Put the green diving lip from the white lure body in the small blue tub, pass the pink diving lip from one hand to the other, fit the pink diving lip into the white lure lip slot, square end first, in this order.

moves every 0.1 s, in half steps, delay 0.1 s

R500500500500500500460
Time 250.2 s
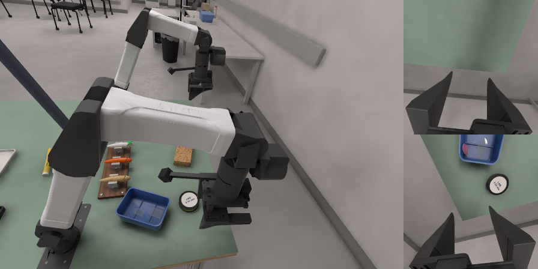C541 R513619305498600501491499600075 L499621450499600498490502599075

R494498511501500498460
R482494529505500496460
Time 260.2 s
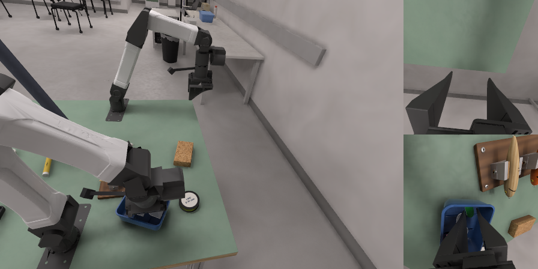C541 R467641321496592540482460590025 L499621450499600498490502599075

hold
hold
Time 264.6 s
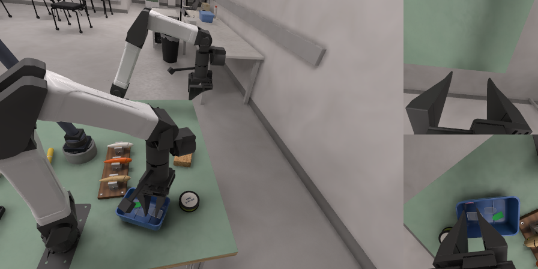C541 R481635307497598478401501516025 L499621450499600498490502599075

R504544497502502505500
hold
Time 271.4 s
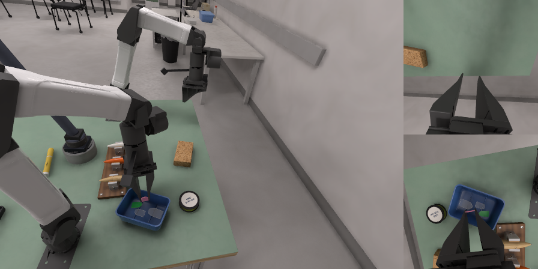C541 R476626315515594471406505466018 L493618433500599485513515598032

R487482516480440492500 L463478368460552490500
R489482517480440492500 L461476367458552489500
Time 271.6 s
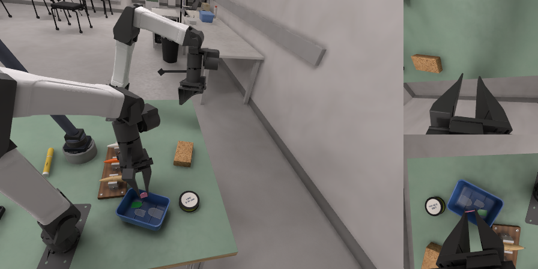C541 R475625318521593470411505454018 L491617424499597477525522594032

R488484519477440492500 L460476366458552489500
R488484519477440492500 L468478363458552489500
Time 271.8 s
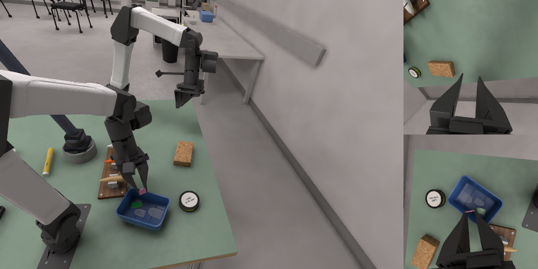C541 R474624320528591471421505439018 L488617413496595469538530587032

R488484519477440492500 L474482360457552491500
R487484520480440492500 L476480361457552491500
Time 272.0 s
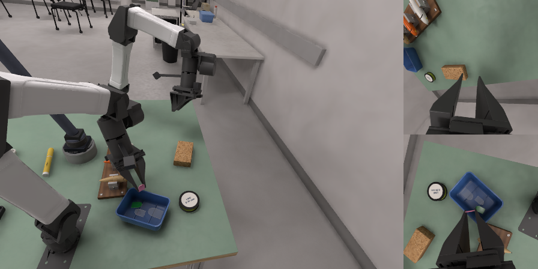C541 R473624322532590471427503431018 L486616407494593463546535582032

R487484520480440492500 L475476363457552491500
R488484523480438492500 L476474361457552491500
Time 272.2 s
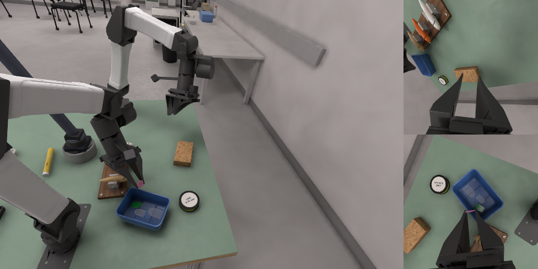C541 R471623325538589473440501420018 L482614396490589456557542571032

R490484524478438491500 L474476360457552491500
R490484531481438490500 L471476361458552494500
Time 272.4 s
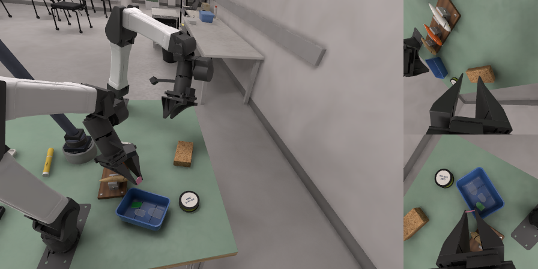C541 R470622326541588475448500414018 L481613390487586451564545563032

R492486537483438489500 L471476363458552494500
R489486537486438488500 L468478363458552494500
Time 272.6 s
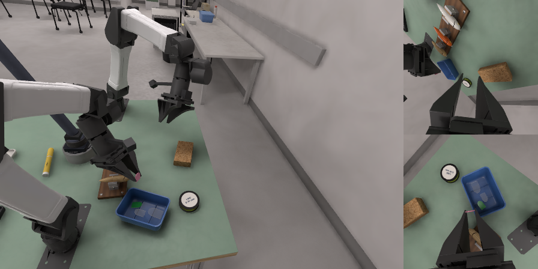C541 R469622329546586478460497408018 L478612381482583446571548551032

R488486536486438488500 L464478366458552494500
R486486536486438488500 L452480371461552497500
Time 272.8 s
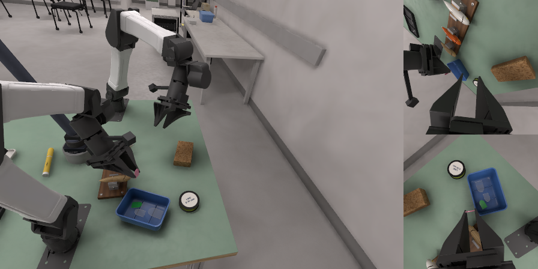C541 R467621331550585482473495404018 L476610372477578442577551539032

R486486536485438490500 L447484377463550501500
R486486536483440489500 L453492383466544500500
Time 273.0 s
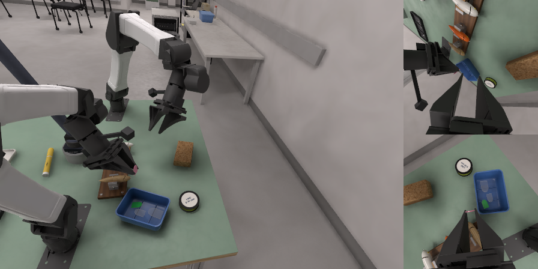C541 R466620334553584487487493401018 L473609364471574439581552526032

R489488535483442489500 L464504393470536498500
R490490531485450490500 L476522422480522499500
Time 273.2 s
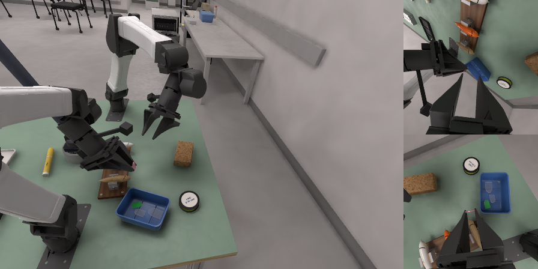C541 R465619336556583491499490400018 L469608356465570438583554513032

R493492526489458492500 L486536450493510501500
L493534471
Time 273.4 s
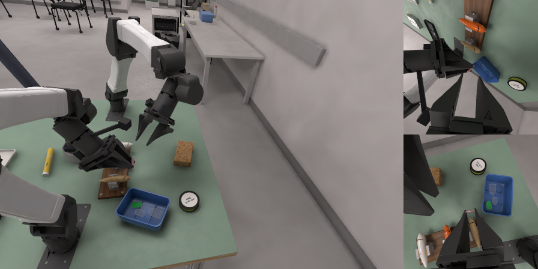C541 R463619338558582495511487402018 L467608350461567437584554505032

L497530485
R501496507497488494500 L496526491502500505500
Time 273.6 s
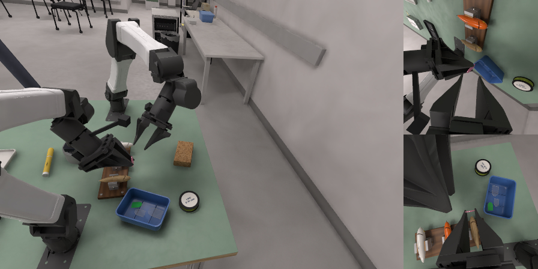C541 R463618340558581498518485403018 L466609347460567437585553503032

L495522493503500506500
L495518493
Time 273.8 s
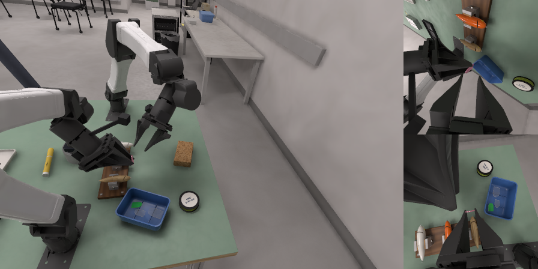C541 R463618340559581499521484404018 L466611347461567437585553503032

hold
L491512491503500511500
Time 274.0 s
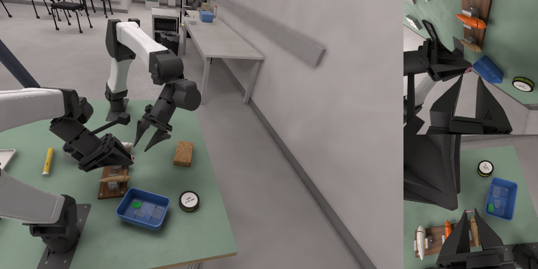C541 R463618340559581499522484404018 L466611347460567437585553503032

L488508489504500514500
L484510483503500520500
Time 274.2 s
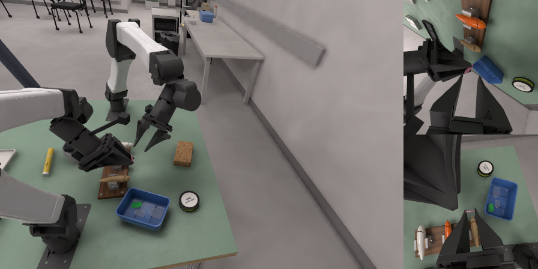C541 R463618340559581499522483404018 L466611347460567437585553503032

L483512476502500522500
L484514467498500521500
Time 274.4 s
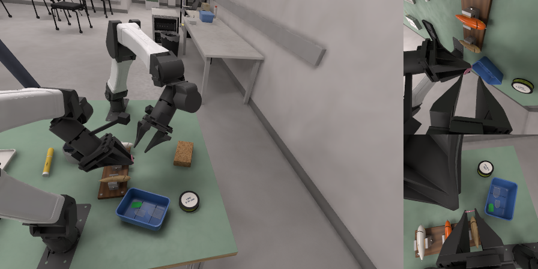C541 R463618340559581499522483404018 L466612347460567438584554504032

L486520463
L483532468502500514500
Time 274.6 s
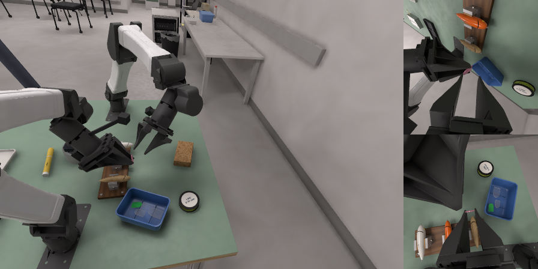C541 R463618340559581499522483404018 L466612346458566438582557504032

L485542476504500509500
L485538481503498506500
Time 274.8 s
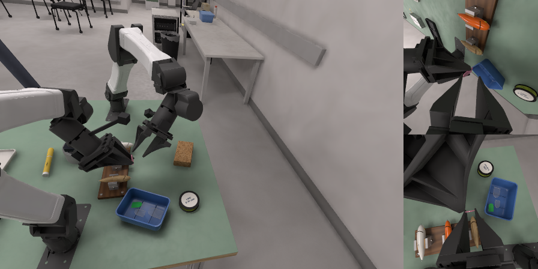C541 R463618340559581499522483404018 L465614345455565438580560505032

L488534485
R503498504 L487532486504500505500
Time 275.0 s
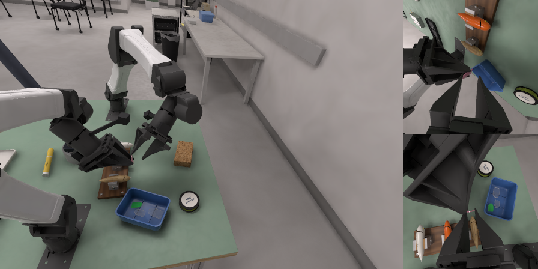C541 R463618340559581499522483404018 L465616344455564438579561505032

hold
hold
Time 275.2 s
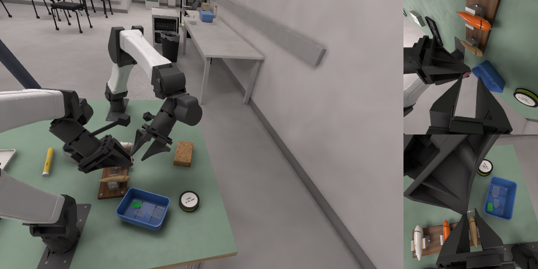C541 R462619340558581498522482404018 L465616343455564438579561506032

R505500503500498496500 L493520496504500502500
R505506498496500498500 L496516500
R503510499498500499500 L496514500
R500512500501502498500
R498514499
R500516500
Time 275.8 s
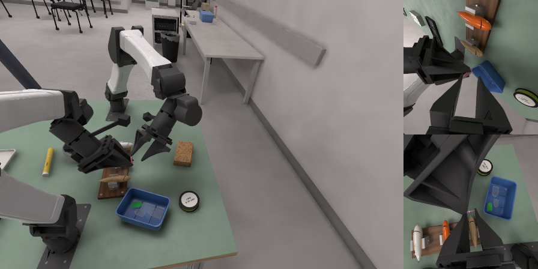C541 R463619339558581498521482404018 L465616343455564438579561506032

R505518498498502499500
R508518502496500498500
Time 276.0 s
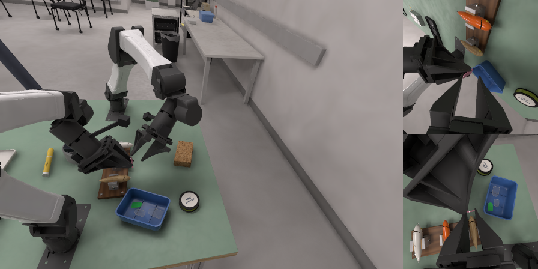C541 R462620339558581498521482404018 L465616343455564438579561506032

R511510510498500499500
R509502518501498498500
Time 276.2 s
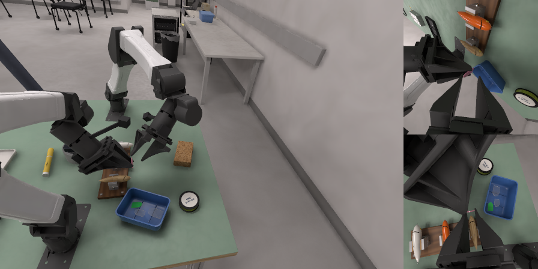C541 R463621339558581498521482404018 L465616343455564438579561506032

R507498517
R505496516
